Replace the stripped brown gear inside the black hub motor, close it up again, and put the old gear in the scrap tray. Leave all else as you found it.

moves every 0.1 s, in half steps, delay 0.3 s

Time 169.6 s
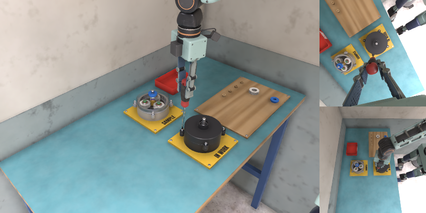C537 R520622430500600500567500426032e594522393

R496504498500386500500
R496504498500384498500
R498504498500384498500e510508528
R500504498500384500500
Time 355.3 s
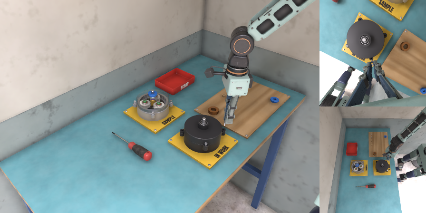C537 R558654430500600500498500600007e618522411

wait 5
R498500500
hold
R498502502
R498506502
R498510500
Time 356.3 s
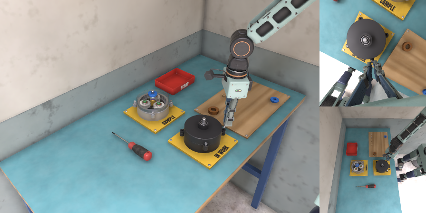C537 R558655430500600500498500600007e618522412

R500512500
R500512500
R500510500
R500508500
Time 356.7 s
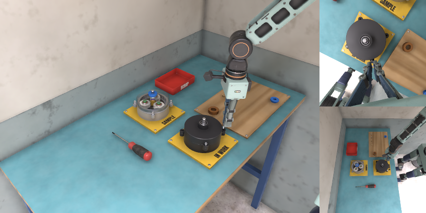C537 R558656430500600500498500600007e617523413

hold
hold
hold
R500502500
